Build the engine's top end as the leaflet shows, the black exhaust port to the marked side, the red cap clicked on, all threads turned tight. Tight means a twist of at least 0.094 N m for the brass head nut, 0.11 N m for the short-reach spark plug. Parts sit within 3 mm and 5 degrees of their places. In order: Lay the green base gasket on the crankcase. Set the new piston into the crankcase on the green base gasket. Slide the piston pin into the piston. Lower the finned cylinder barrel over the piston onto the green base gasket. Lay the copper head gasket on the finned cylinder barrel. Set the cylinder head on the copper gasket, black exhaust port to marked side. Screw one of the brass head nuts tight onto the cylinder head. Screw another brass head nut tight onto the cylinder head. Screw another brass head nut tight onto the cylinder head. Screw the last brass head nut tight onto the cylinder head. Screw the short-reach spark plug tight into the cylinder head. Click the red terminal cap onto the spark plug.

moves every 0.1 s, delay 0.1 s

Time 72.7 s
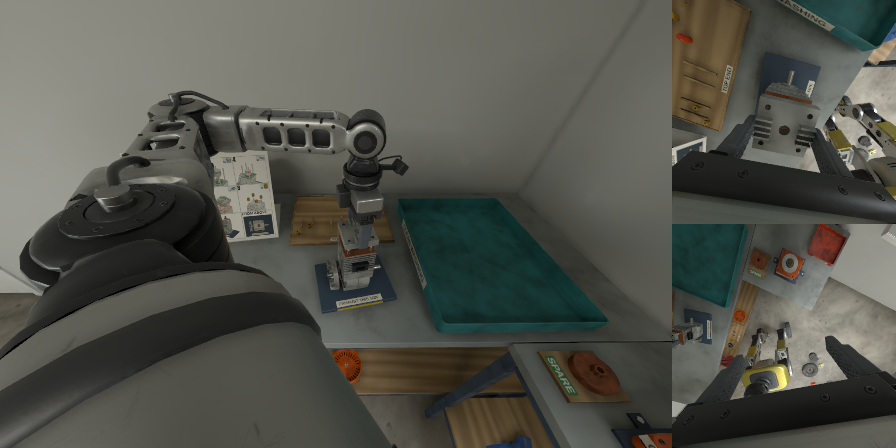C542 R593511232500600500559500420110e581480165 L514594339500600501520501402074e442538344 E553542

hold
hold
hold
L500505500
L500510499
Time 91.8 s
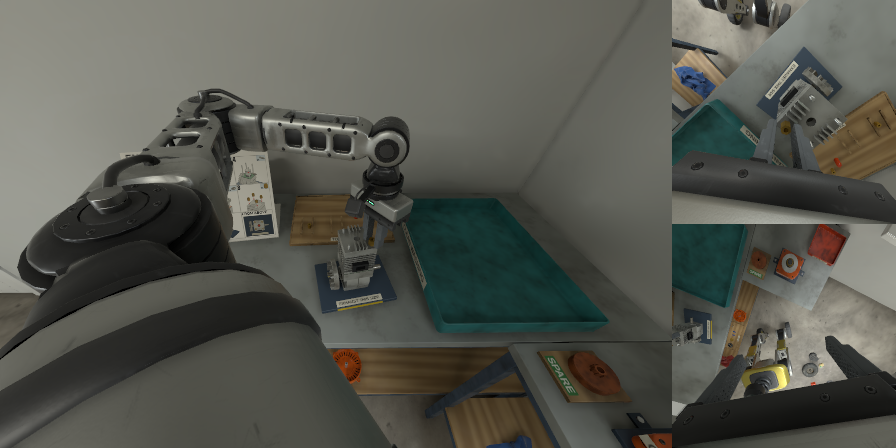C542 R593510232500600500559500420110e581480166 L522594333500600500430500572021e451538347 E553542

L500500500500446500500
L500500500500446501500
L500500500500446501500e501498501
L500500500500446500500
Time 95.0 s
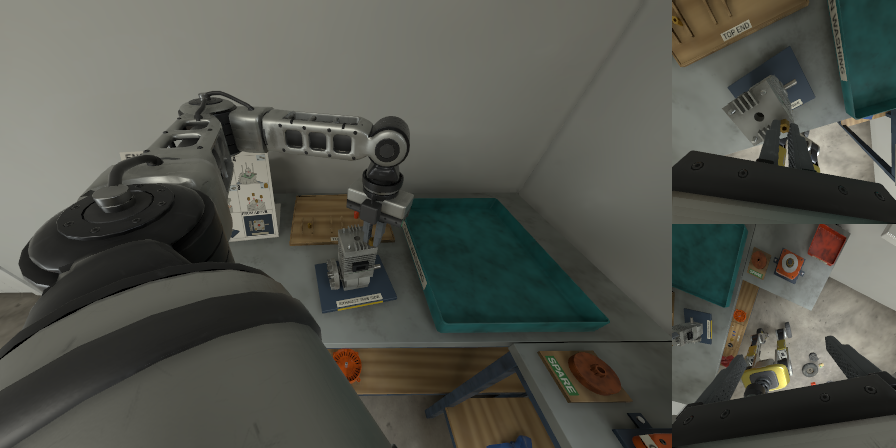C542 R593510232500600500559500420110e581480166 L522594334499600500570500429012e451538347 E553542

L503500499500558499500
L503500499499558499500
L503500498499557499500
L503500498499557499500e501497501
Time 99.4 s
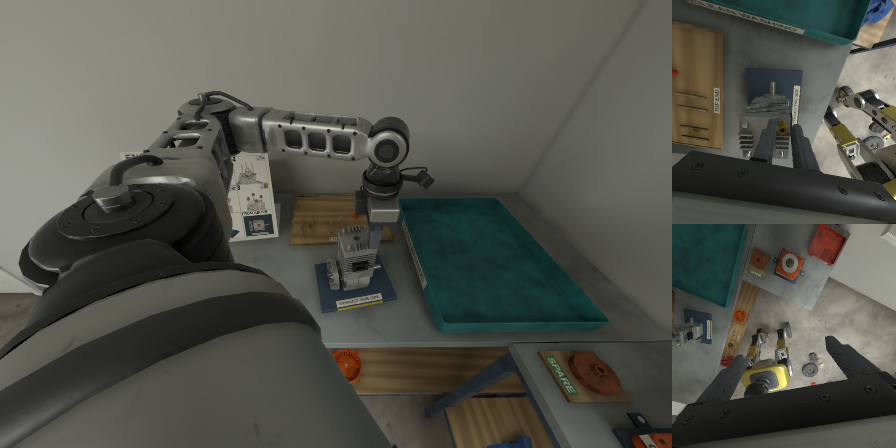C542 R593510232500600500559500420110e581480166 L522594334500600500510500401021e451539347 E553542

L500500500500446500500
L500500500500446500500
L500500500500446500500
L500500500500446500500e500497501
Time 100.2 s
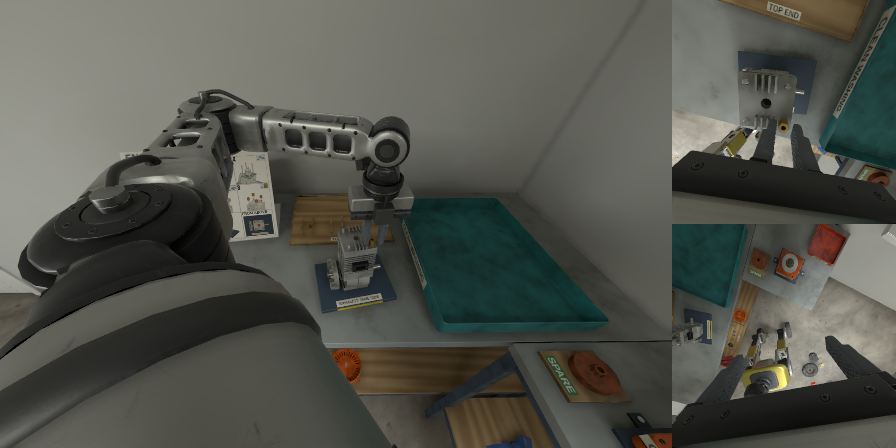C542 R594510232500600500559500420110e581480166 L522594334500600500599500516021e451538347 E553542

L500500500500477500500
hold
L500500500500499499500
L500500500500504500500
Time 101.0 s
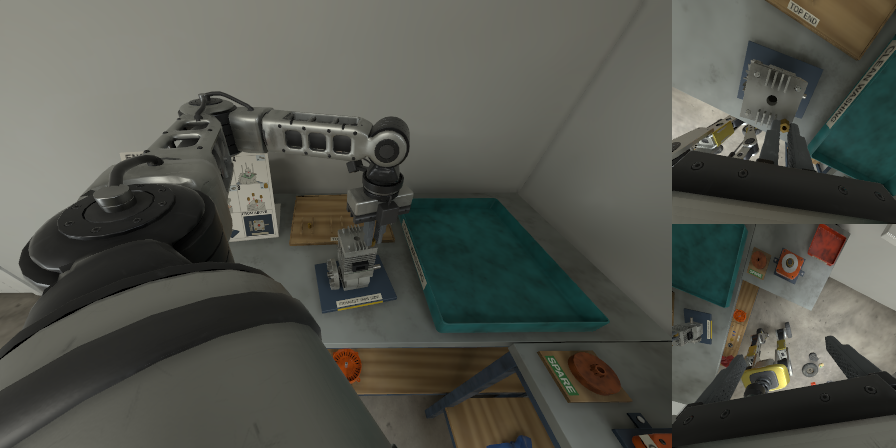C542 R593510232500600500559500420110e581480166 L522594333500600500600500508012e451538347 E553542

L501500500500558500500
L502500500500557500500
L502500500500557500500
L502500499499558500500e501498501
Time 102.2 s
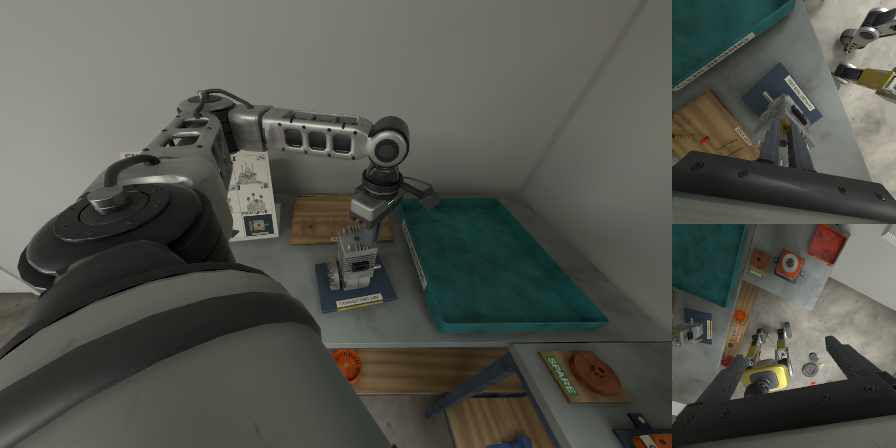C542 R593510232500600500559500420110e581480165 L522594334499600501418500443012e451538347 E553542

L502500496499558500500
L502500496499558500500e501497501
L502500496499558500500
L501500496498557500500
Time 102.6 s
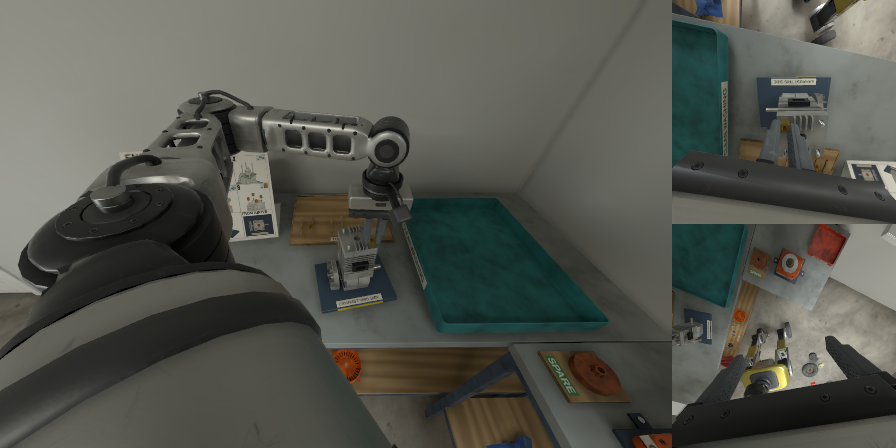C542 R593510232500600500559500420110e581480165 L522594334500600501404500527012e451538347 E553542

L501500496499557500500
L500500496499558500500
L500500496499558501500
L500500497499554501500
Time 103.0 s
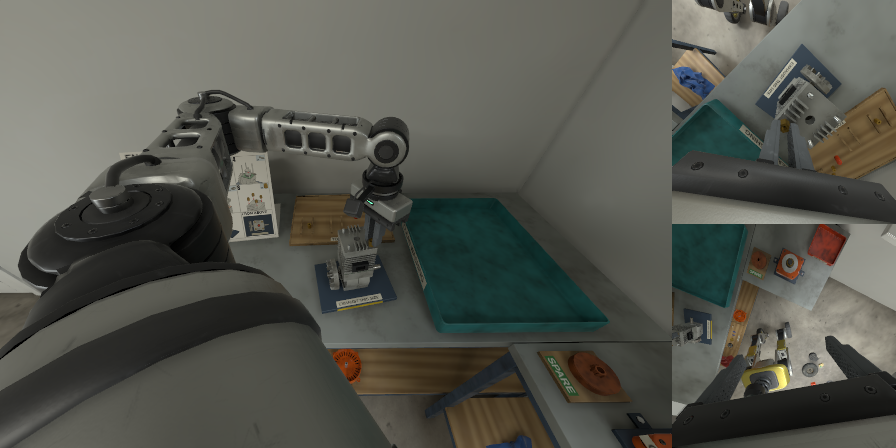C542 R593510232500600500559500420110e581480165 L522595334501600501458499591012e451538347 E553542

L499500497499533500500
L499500497499511500500
hold
hold
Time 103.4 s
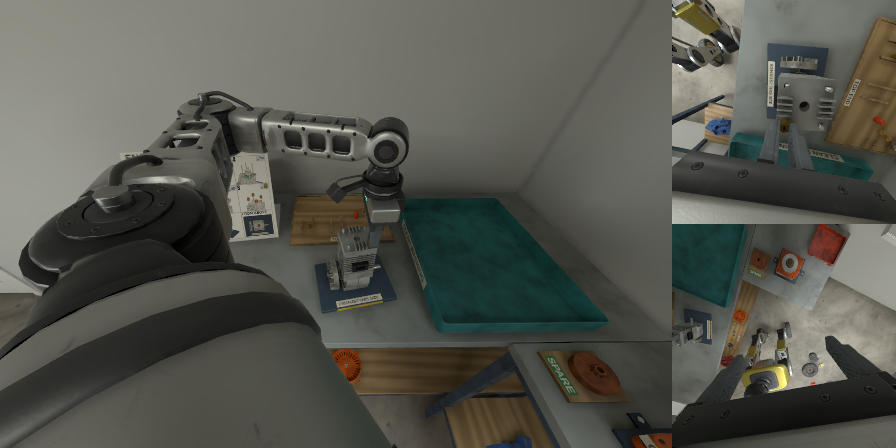C542 R593510232500600500559500420110e581480165 L522595334501600501497499600012e451539347 E553542

L499500498499500501510
hold
hold
hold
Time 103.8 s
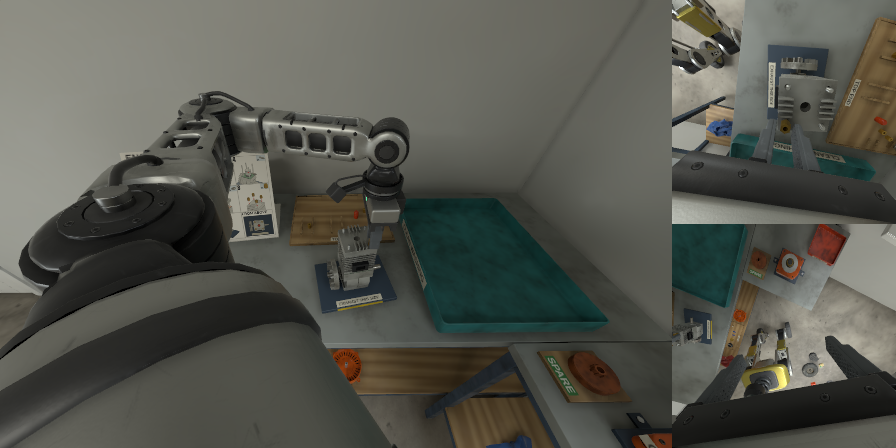C542 R593510232500600500559500420110e581480166 L522595334500600500498500600022e451539347 E553542

L500500500500487500500e500495501
L500499500500466500500
L500499500500451500500
L500500500500447500500
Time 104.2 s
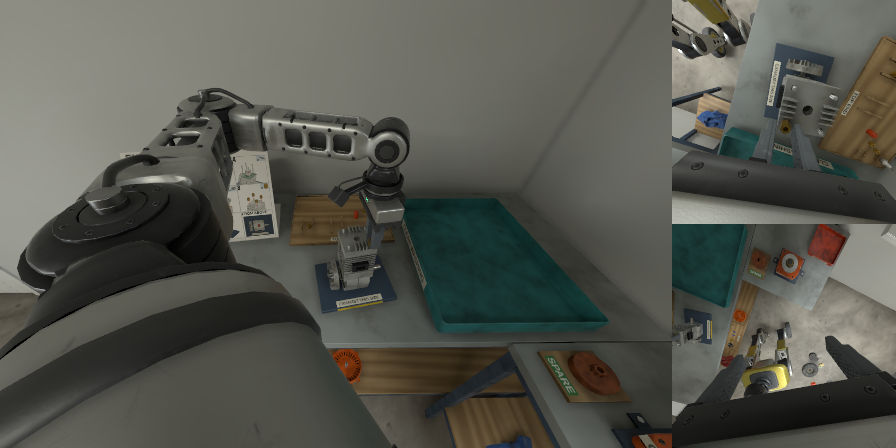C542 R593510232500600500559500420110e581480166 L522594334500600500465500594022e451538347 E553542

L500500500500446500500
L500500500500446500500
L500500500500446500500
L500500500500446500500
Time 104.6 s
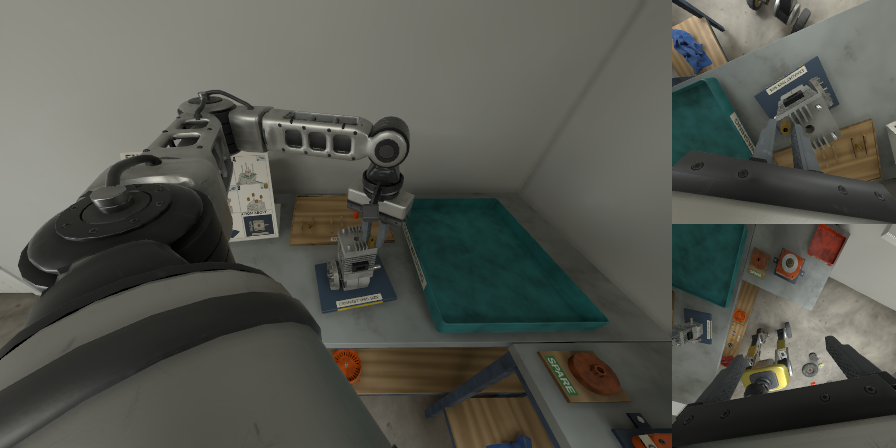C542 R593510232500600500559500420110e581480166 L522594334500600500412500547022e451538347 E553542

L500500500500446500500e501496501
L500500500500446500500
L500500500500446500500
L500501499500446501500
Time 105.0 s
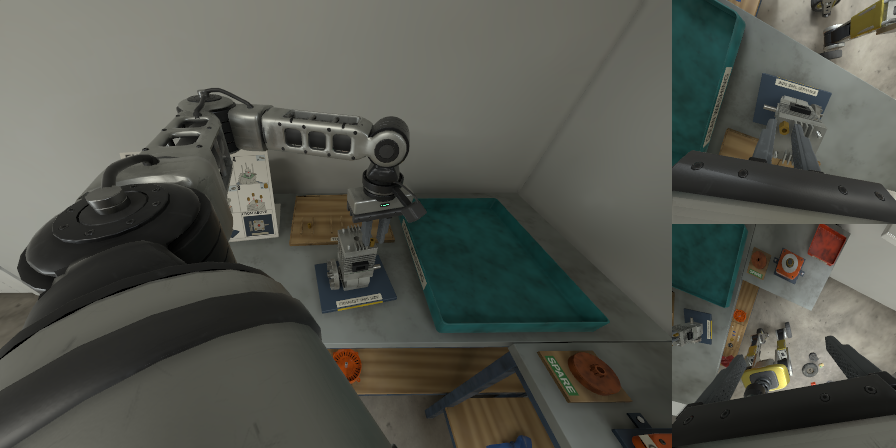C542 R593510232500600500559500420110e581480166 L522594334500600500406500467022e451538347 E553542

L500500500500446500500
L500500500500446500500
L500500500500446500500
L500500500500446500500
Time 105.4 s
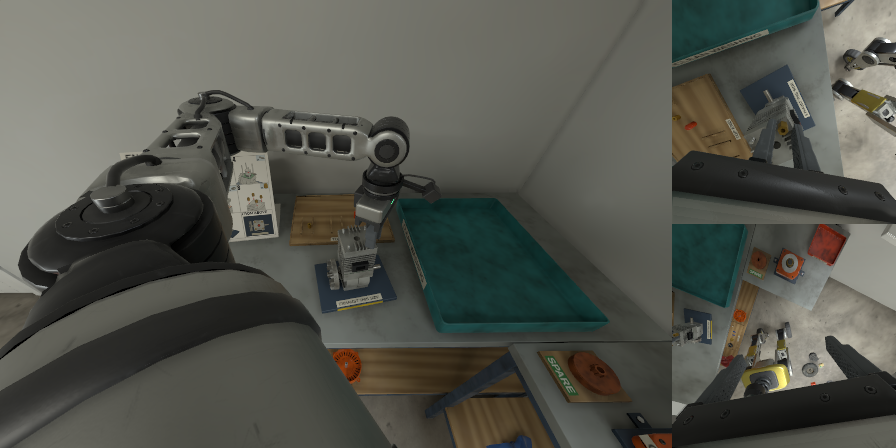C542 R593510232500600500559500420110e581480166 L522594333500600500460500408022e451538347 E553542

L500500500500446500500e500496501
L500500500500446500500
L500499500500446500500
L500500500500446500500
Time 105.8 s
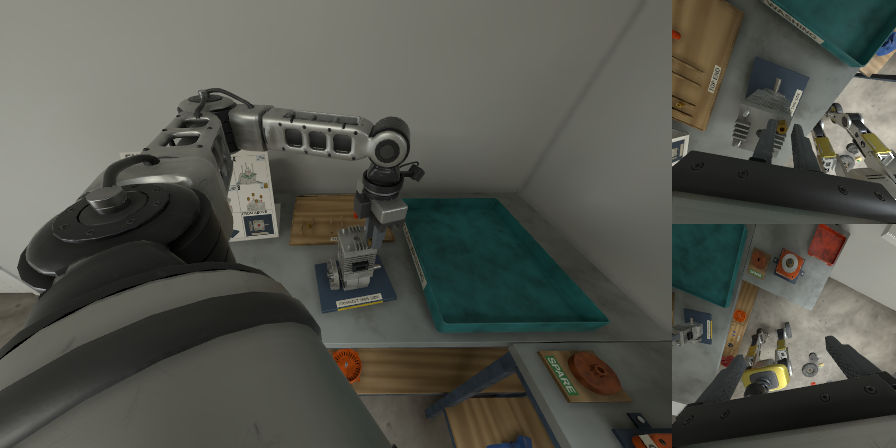C542 R593510232500600500559500420110e581480166 L522594333500600500549500413022e451538347 E553542

L500500500500446500500
L500500500500446500500
L500501500500446500500
L500500500500446500500e500499500
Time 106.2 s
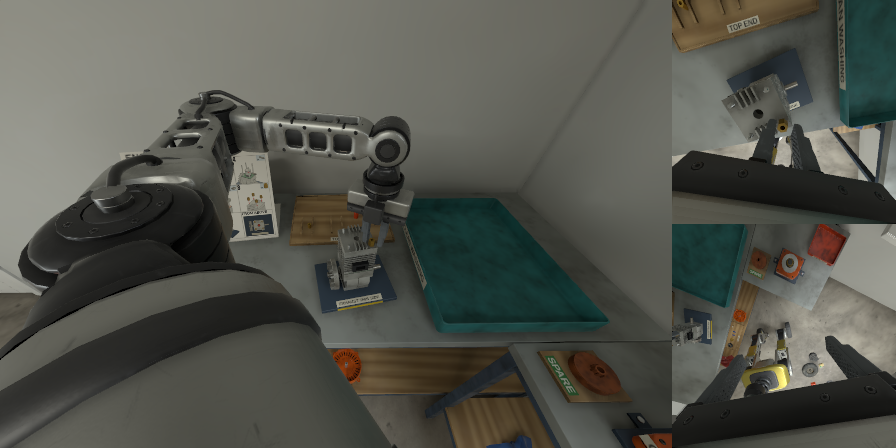C542 R593510232500600500559500420110e581480166 L522594333500600500594500467022e452538347 E553542

L500500500500450500500
L500500500500456499500
L500500500500468500478
L500500500500485500500
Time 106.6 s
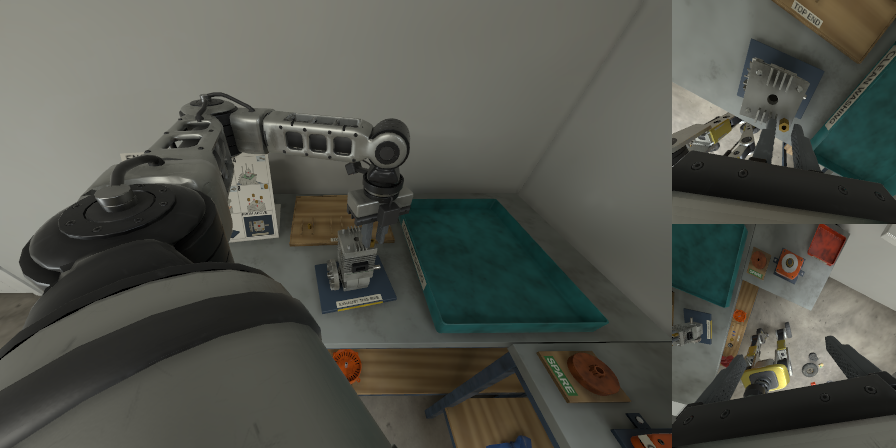C542 R593511232500600500559500420110e581481165 L522595333500600500589500546022e451539347 E553542

hold
hold
L500500500500513500500
L500500500500534500500
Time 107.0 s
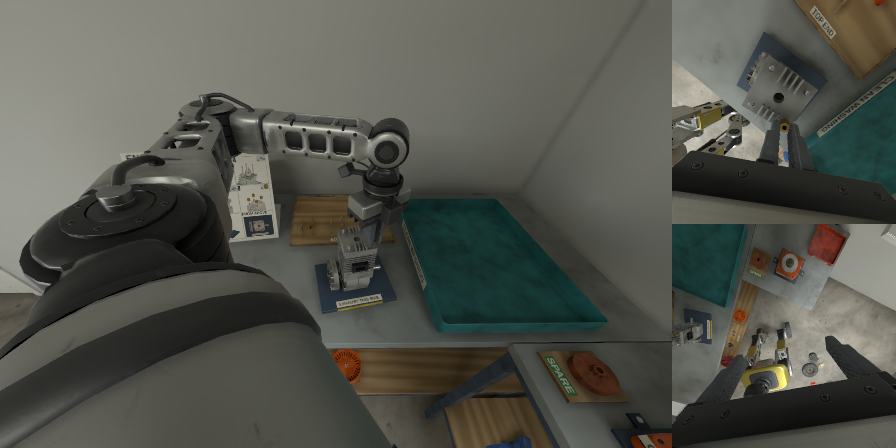C542 R593511232500600500559500420110e581481165 L522595333500600500585500552012e451539347 E553542

L500500500500549500500e500497501
L501500500500553500500
L501500500500553500500
L501500500500554500500
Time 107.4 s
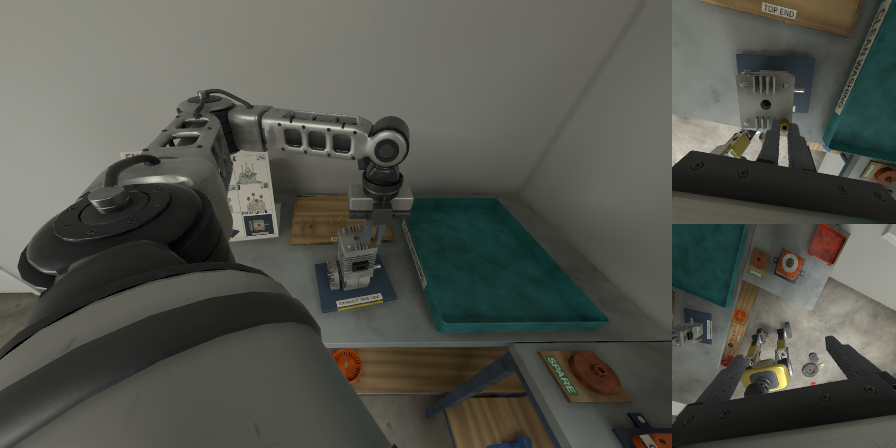C542 R594510232500600500559500420110e581480166 L522594333500600500598500480012e451538347 E553542

L502500500500554500500
L502500500500554500500
L503500500500554499500e501496501
L503500499499554499500
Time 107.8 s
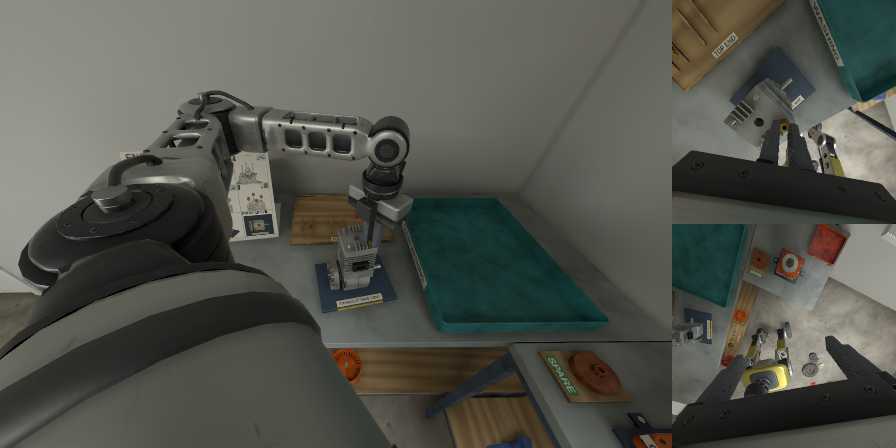C542 R593510232500600500559500420110e581480166 L522594334499600500561501421012e451539347 E553542

L503500499499554499500
L503500498499554499500
L504500498499554499500
L504500497499554499500
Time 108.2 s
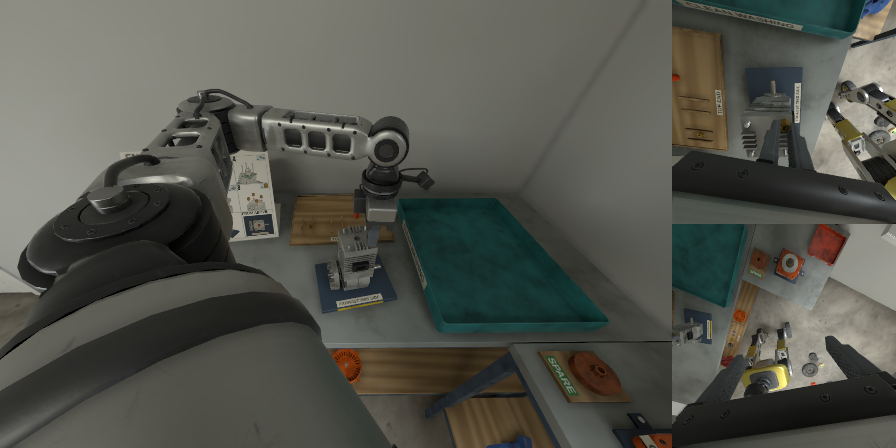C542 R593510232500600500559500420110e581480165 L522594334499600500484500401012e451538347 E553542

L503500497499554499500
L503500497499554499500
L503500496499554499500e501496501
L503500496499554500500
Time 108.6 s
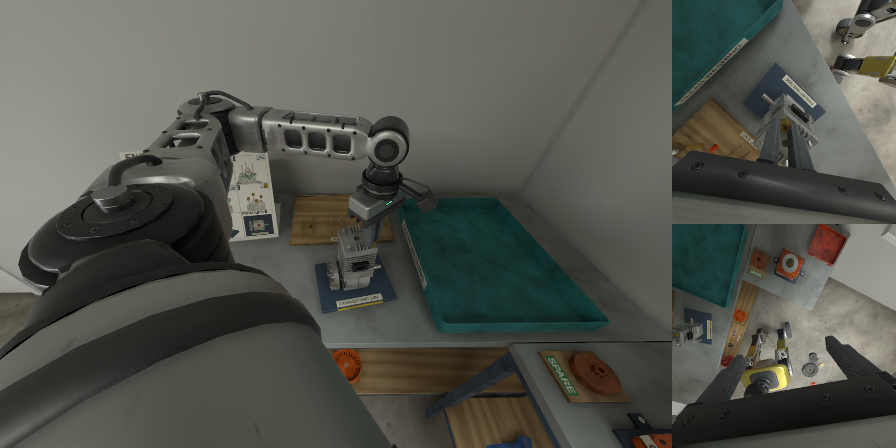C542 R593510232500600500559500420110e581480165 L522594334499600501417500444012e451539347 E553542

L502500496499554500500
L502500496498554500500
L501500495498554500500
L501500496499555500500
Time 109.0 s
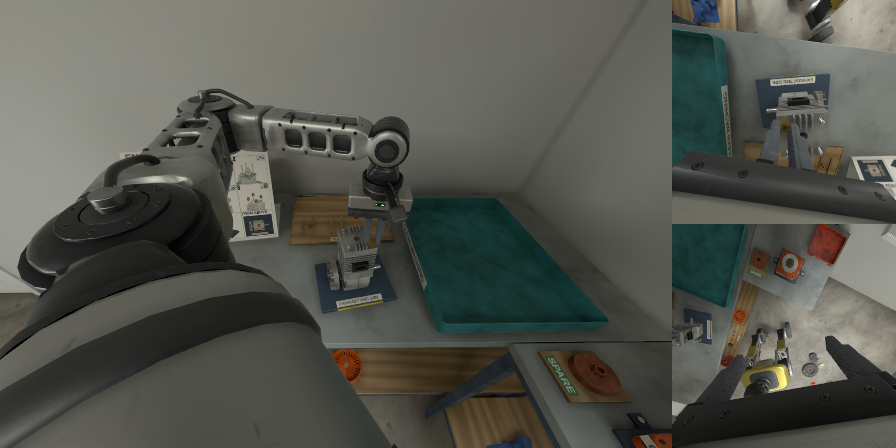C542 R593510232500600500559500420110e581480165 L522594334500600501402499522012e451538347 E553542

L501500496499542500500
L500500496499520500500
hold
hold
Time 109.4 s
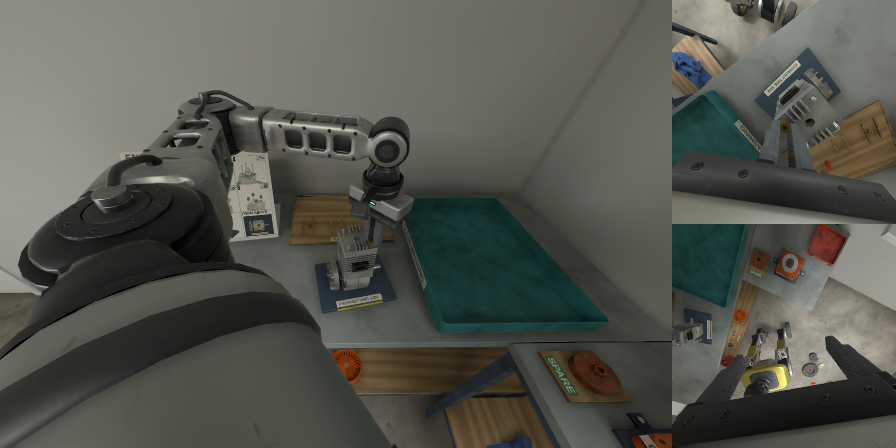C542 R593510232500600500559500420110e581480165 L522594334500600501430499572012e451538347 E553542

L500500496499500500510
hold
hold
hold
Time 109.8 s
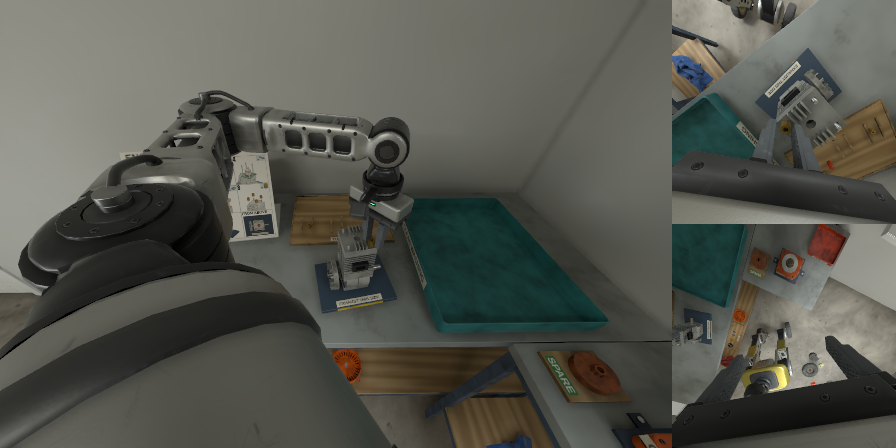C542 R593510232500600500559500420110e581480166 L522594333500600501431500572022e451538347 E553542

L500500501499497500500
L500500500500479500500
L500500500500460500500e500496501
L500500500500453500500
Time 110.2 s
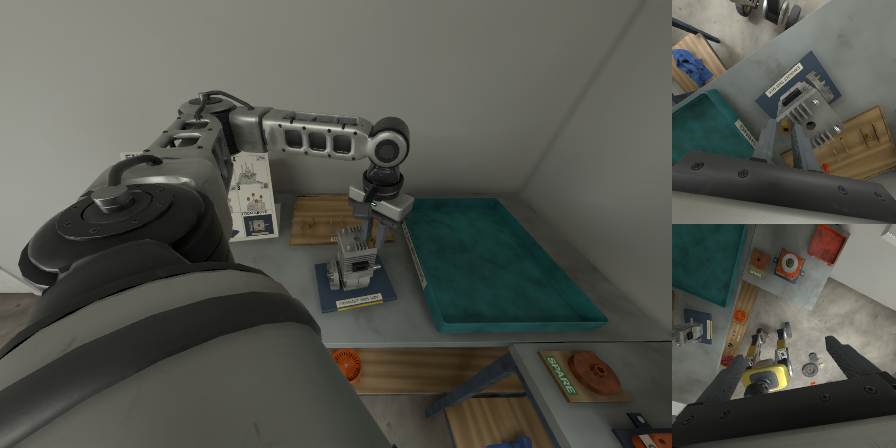C542 R593510232500600500559500420110e581480166 L522594333500600500422500562022e451539347 E553542

L500499500500452500500
L500500500500455500500
L500500500500462500478
L500500500500477500500
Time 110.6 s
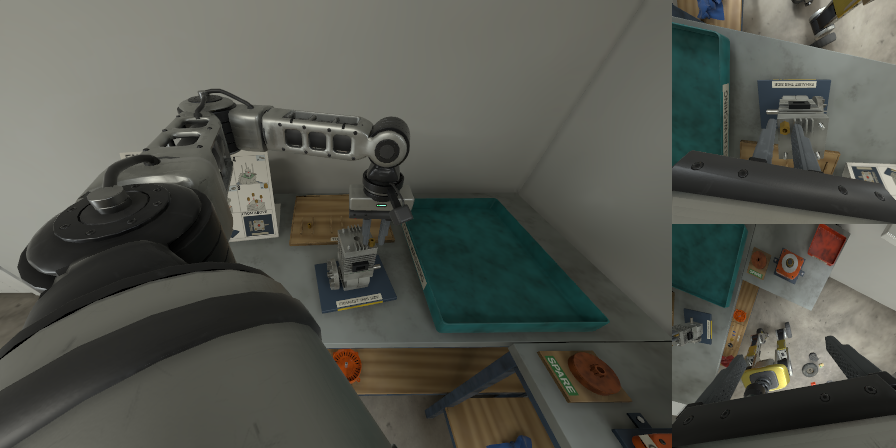C542 R593510232500600500559500420110e581480166 L522594333500600500400500497022e451538347 E553542

hold
hold
hold
hold
L501500500500515500500
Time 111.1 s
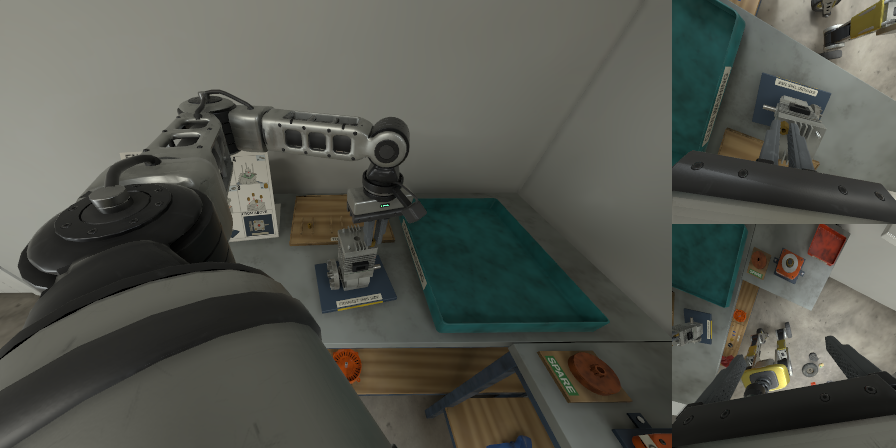C542 R593510232500600500559500420110e581480166 L522594333500600500403500476012e451538347 E553542

L501500500500529500500
L501500500500534500500
L501500500500535500500
L501500500500536500500
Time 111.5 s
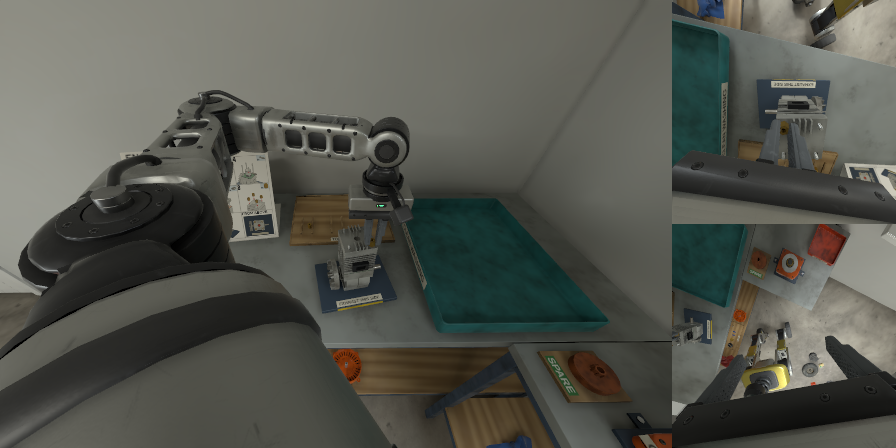C542 R593510232500600500559500420110e581480166 L522594333500600500400500509012e451538347 E553542

L502500500500534499500
L502500500500522499500
hold
L502500499500503500500
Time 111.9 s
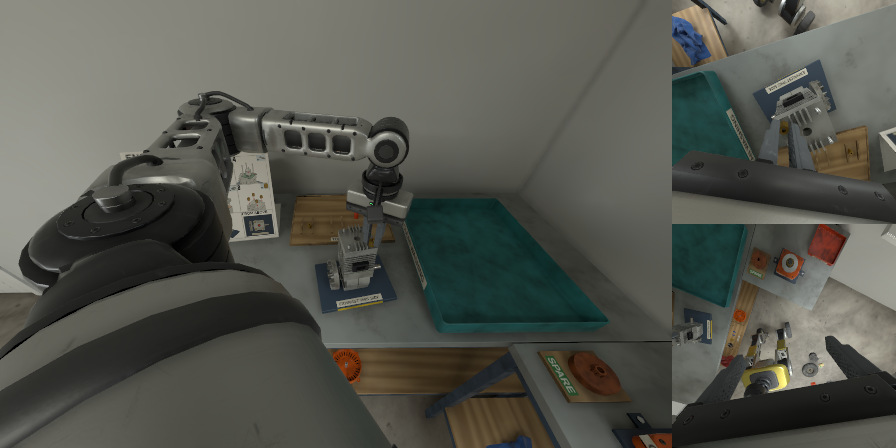C542 R593510232500600500559500420110e581480166 L522594334500600500413500550013e451539347 E553542

hold
L502500499500502499510
L502500499500502499508e500495501
L501500500500501500500e501495500
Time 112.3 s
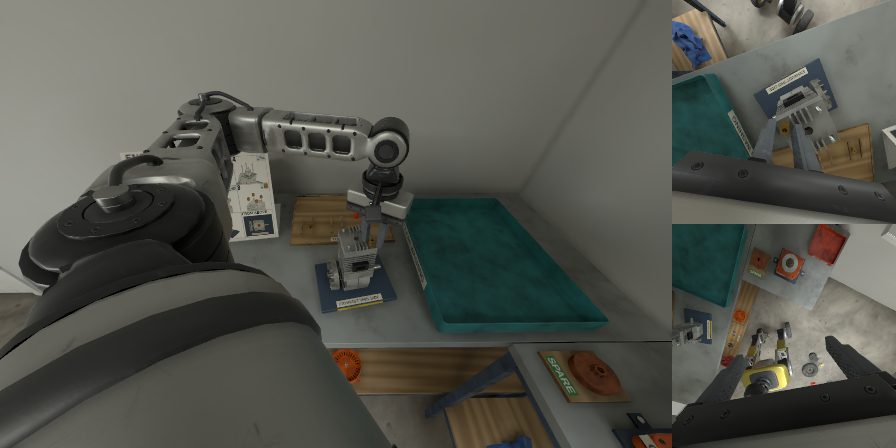C542 R593510232500600500559500420110e581480166 L522594333500600500414500551023e451539347 E553542

Le501499500
L500499500
L500491500500497500500
L499482501500490500500
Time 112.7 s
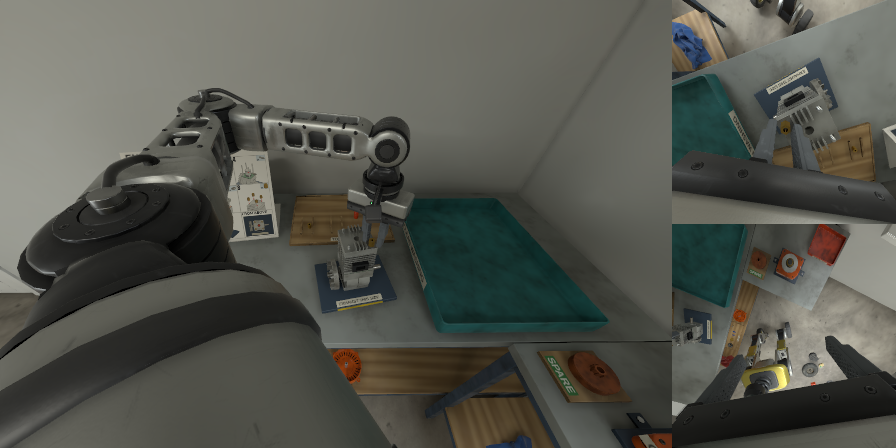C542 R593510232500600500559500420110e581480165 L522593333500600500413500550021e452537347 E553542

L496481506500473500500
L492484512500457500500
L485492521500450500500
L478499530500449500500
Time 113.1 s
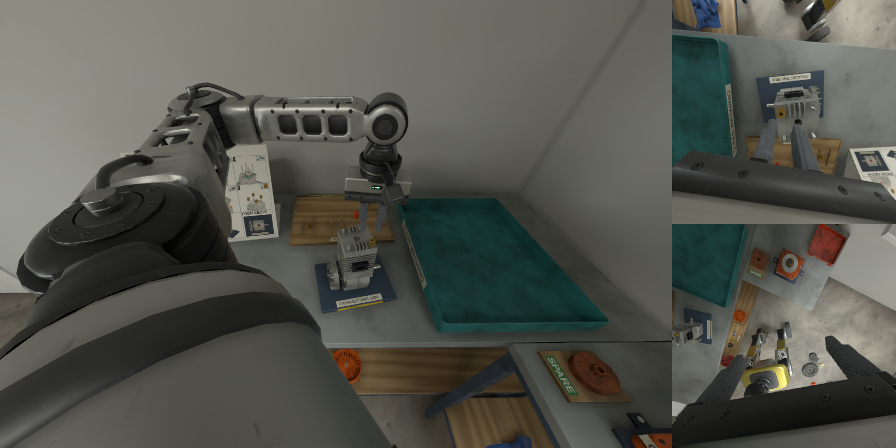C542 R593510232500600500559500420110e581480166 L520586337500600500400500506021e449536346 E553542

L474506537500453500500
L472511540500457500500
L471514541500461500500
L471515541500464500500
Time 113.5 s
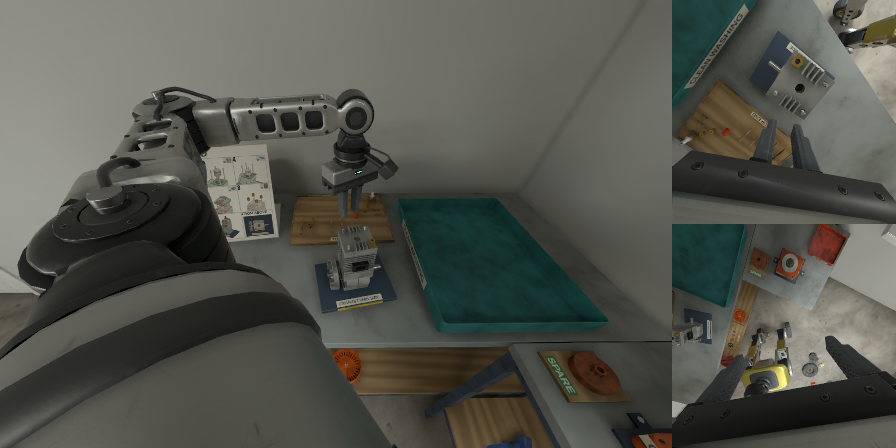C542 R593510232500600500559500420110e581480166 L508589354500600500420500439021e438537342 E553542

L472516540500462500500
L472518539500459501500
L472520539500457501500
L473522539501456500500
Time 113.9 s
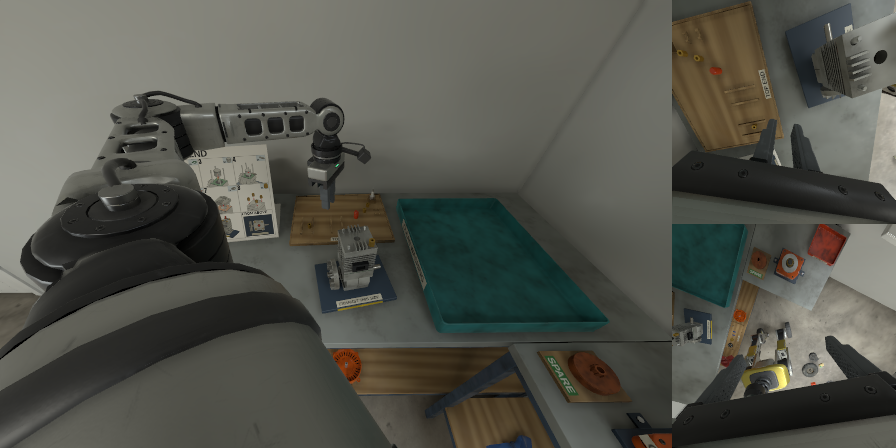C542 R593510232500600500559500420110e581480166 L496597372500600499469499405021e432537339 E553542

L475526536501454500500
L477530533501453500500
L480534529501459500500
L483537524500468500500
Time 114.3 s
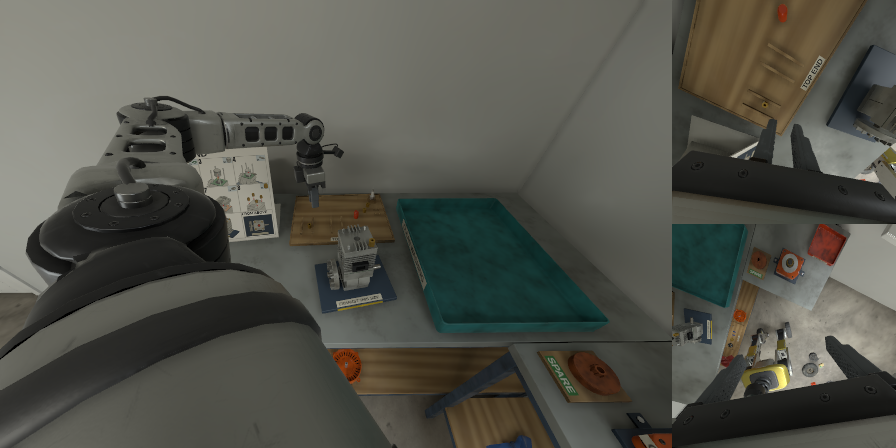C542 R593510232500600500559500420110e581480166 L485609388500600500538500407021e433539339 E553542

L488539518500482500500e514505509
L492538512
L497528506501500500500
L498520501
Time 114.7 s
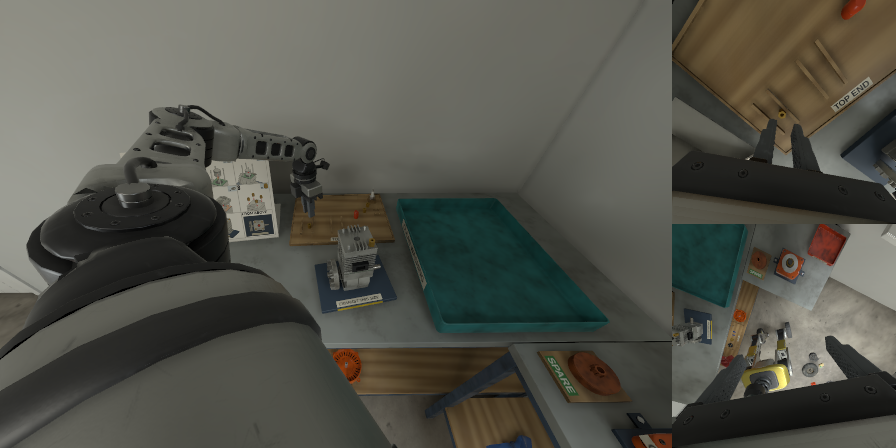C542 R593510232500600500559500420110e581480165 L480627395500600500558500419021e440542343 E553542

L500510500
hold
hold
hold
hold
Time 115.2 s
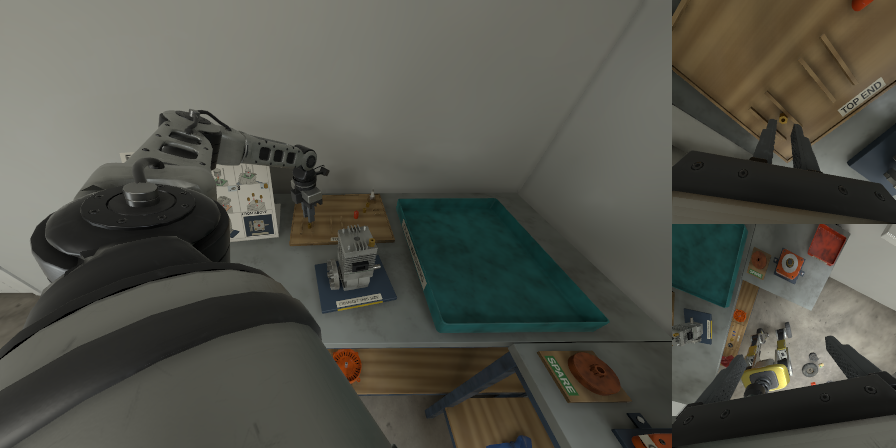C542 R593510232500600500559500420110e581480166 L480630395500600500558500418021e441543343 E553542

L499509500500499500500
L499518500500498500500
L499518499
L499513500
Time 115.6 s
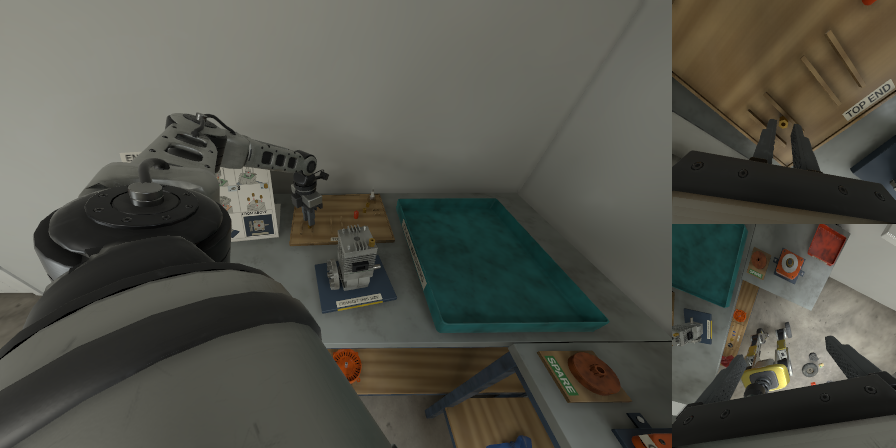C542 R593510232500600500559500420110e581480166 L480635395500600500559500419021e442544344 E553542

L500507500
hold
hold
L500500500500500500486
hold
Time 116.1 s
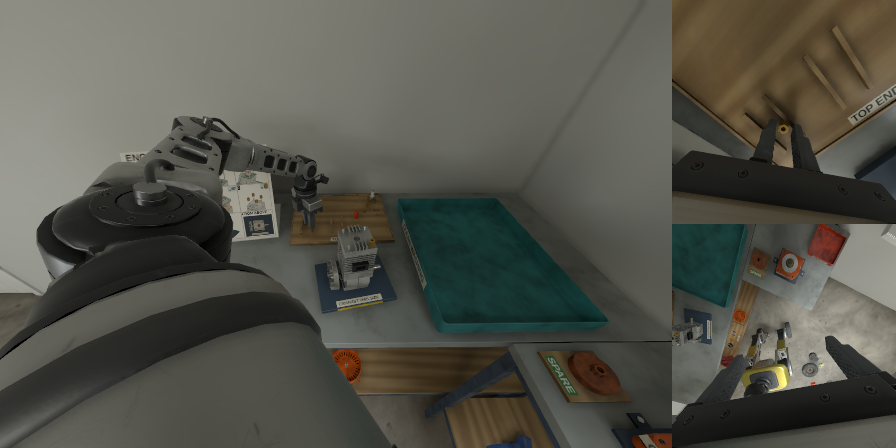C542 R593510232500600500559500420110e581480166 L480637395500600500559500419021e444546344 E553542

hold
hold
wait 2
L500489500500498500500
L500477499500493500500
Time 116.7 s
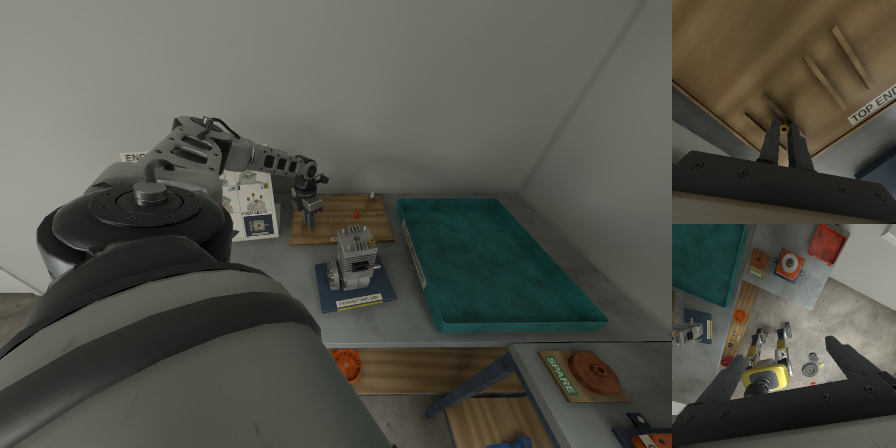C542 R593510232500600500559500420110e581480165 L480635395500600500560500420012e443545344 E553542

L503465495500484500500
L505457490500476500500
L509456484500472500500
L512459477499472500500
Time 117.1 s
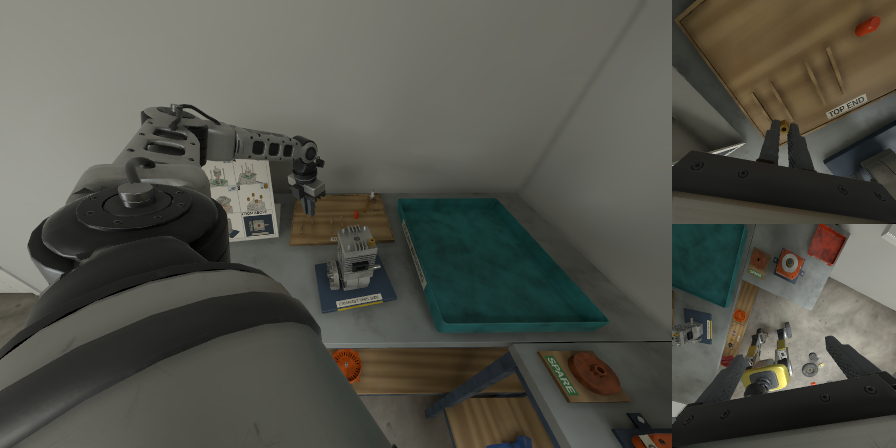C542 R593510232500600500559500420110e581480166 L482618390500600501582500443012e435540341 E553542

L516463472499473500500
L518467468499475500500
L520471465499476500500
L521474464500478500500
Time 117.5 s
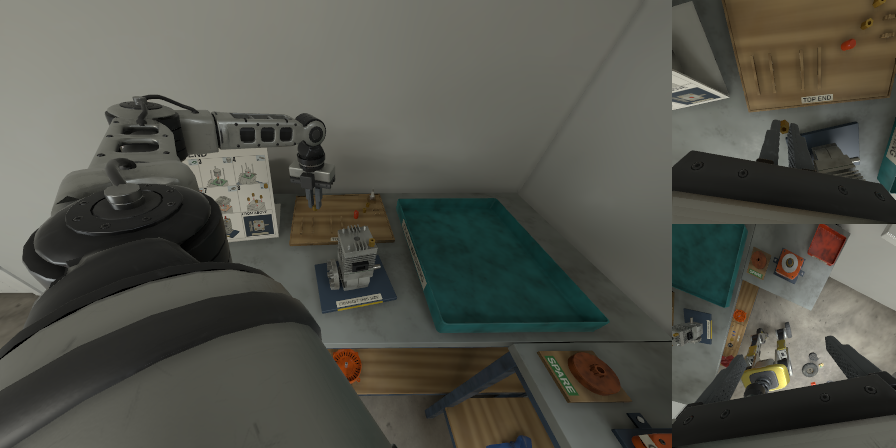C542 R593510232500600500559500420110e581480166 L489604378500600500597500474012e430538338 E553542

L521476462500481500500
L522478460499483500500
L522480460499482500500
L522482461499481500500
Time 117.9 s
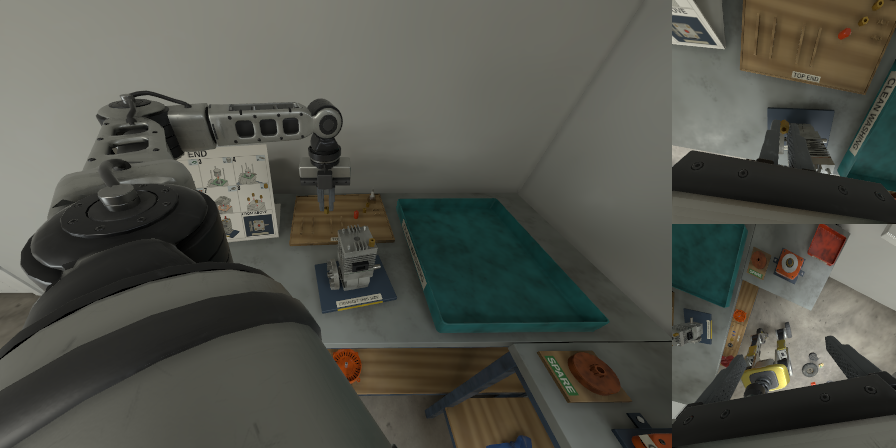C542 R593510232500600500559500420110e581480166 L499593359500600501600500507012e430537338 E553542

L521485463499478500500
L518490468499476500500
L512497478500481500500
L507503488500487499500
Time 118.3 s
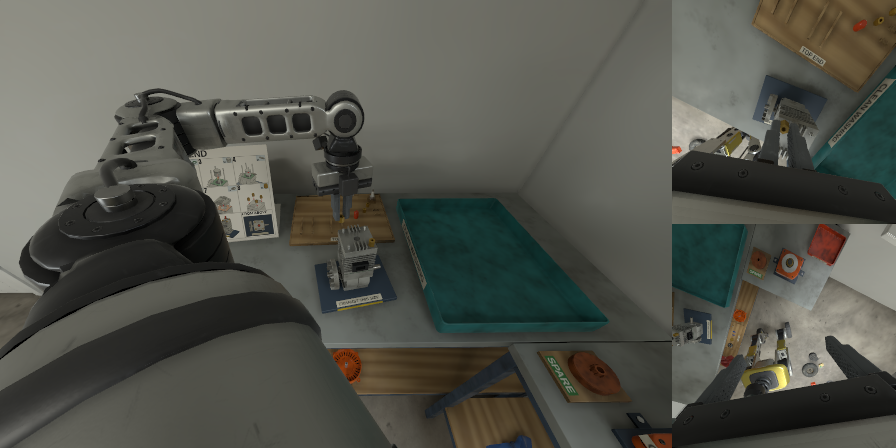C542 R593510232500600500559500420110e581480166 L506588346500600500594500535012e434537340 E553542

hold
hold
L500500500
hold
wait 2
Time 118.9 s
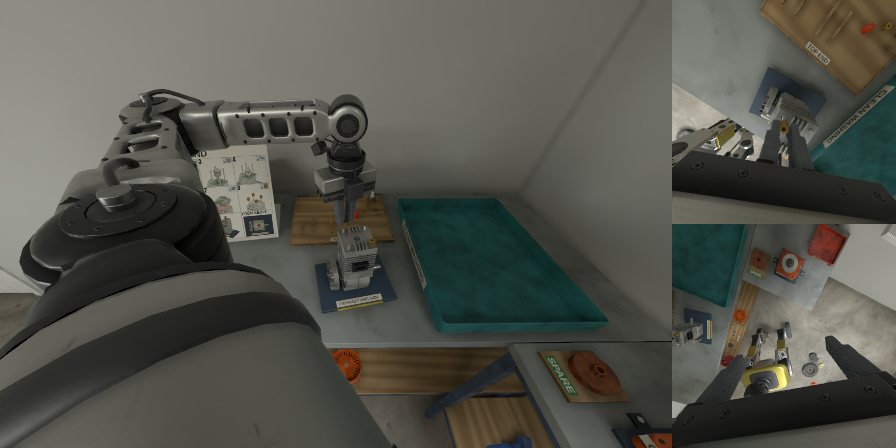C542 R593510232500600500559500420110e581480166 L507589344500600500591500542012e435537340 E553542

hold
L499504501
L499508501
L499508500
L499507500
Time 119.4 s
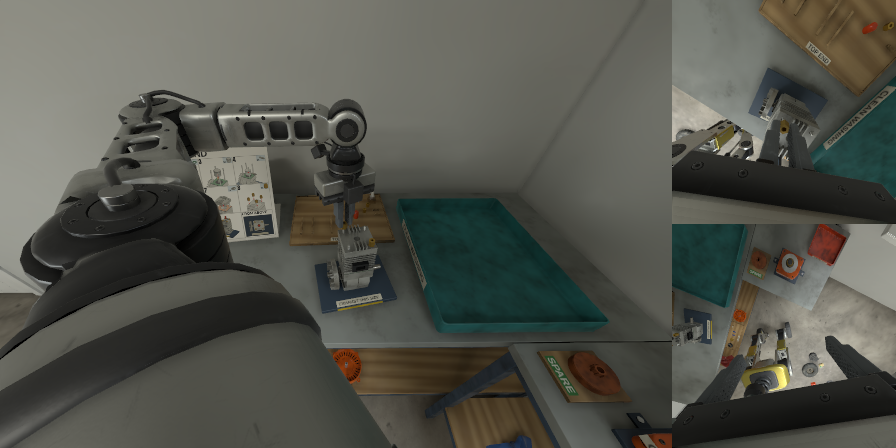C542 R593510232500600500559500420110e581480166 L507591344501600500591499542012e435537340 E553542

L500507500
L500506500
hold
hold
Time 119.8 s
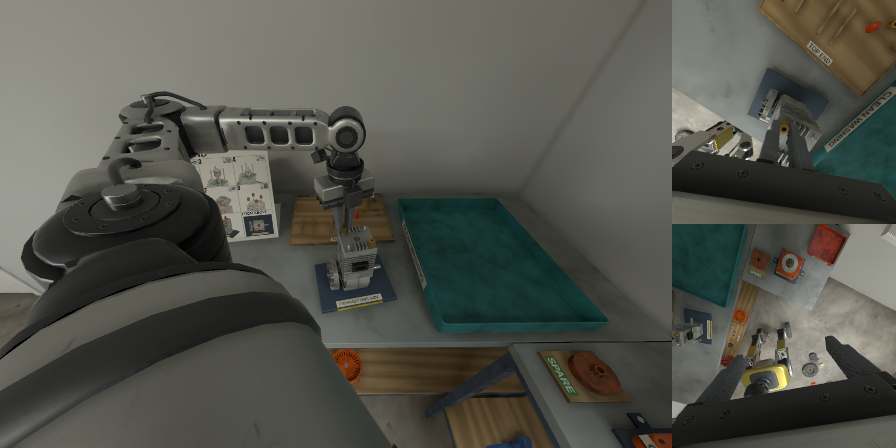C542 R593510232500600500559500420110e581480166 L507593344501600500591499542012e434538340 E553542

L500502500500522501500
L500502500500545501500
L500502500500553500500
L501502500500554500500
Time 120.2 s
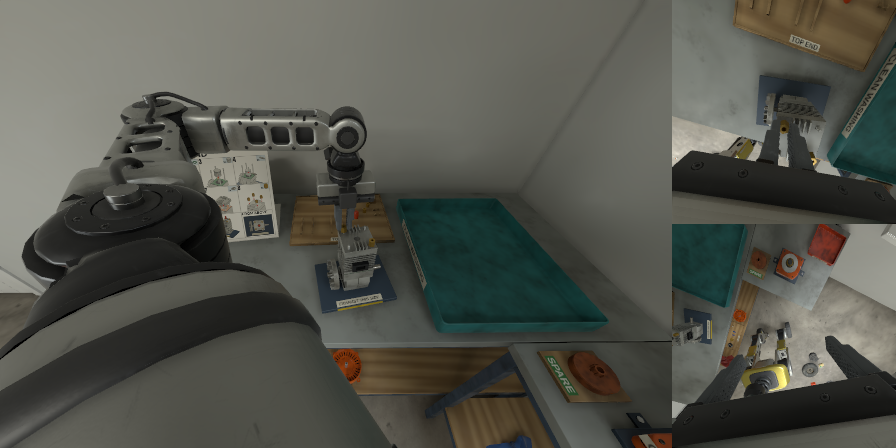C542 R593510232500600500559500420110e581480166 L507593345500600500600500501012e435538341 E553542

L501502500500554500500
L501502500499554500500
L502502500500554500500
L502502500500554500500
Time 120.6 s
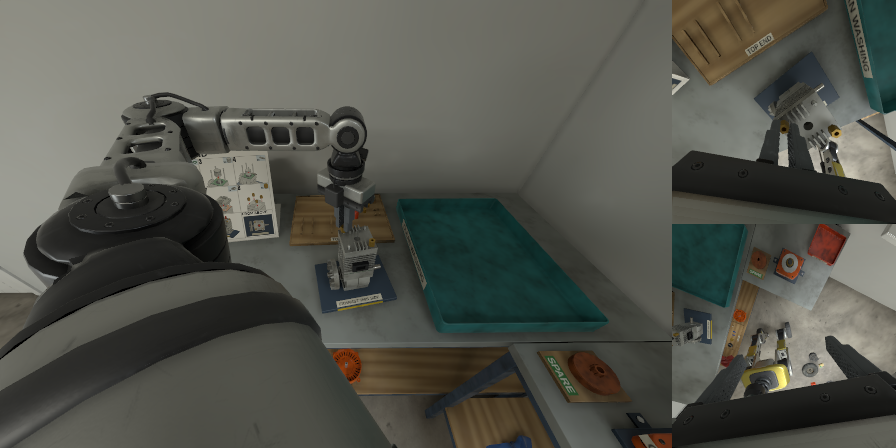C542 R593510232500600500559500420110e581480166 L507594345500600500569500428012e435538341 E553542

L502502500500554500500
L502502499500554500500
L502502499500554500500
L502502499499554500500
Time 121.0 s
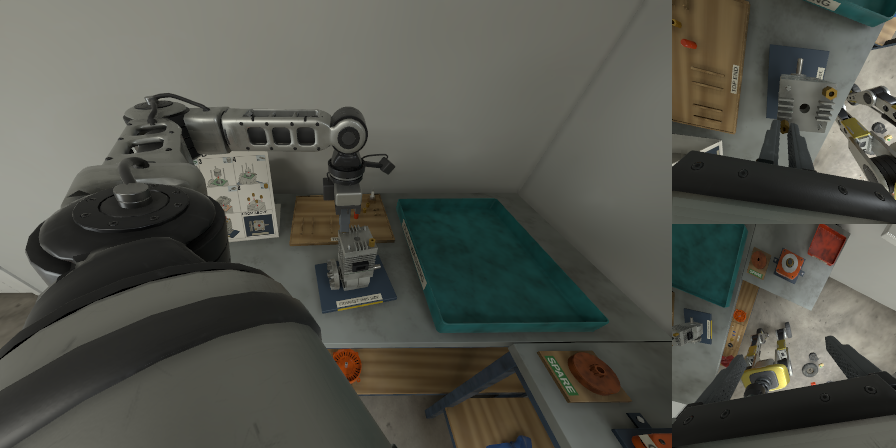C542 R593510232500600500559500420110e581480166 L507594344499600500496500400012e435538341 E553542

L502502498499554499500
L502502498499554499500
L502502498500555500500
L502502497500555500500
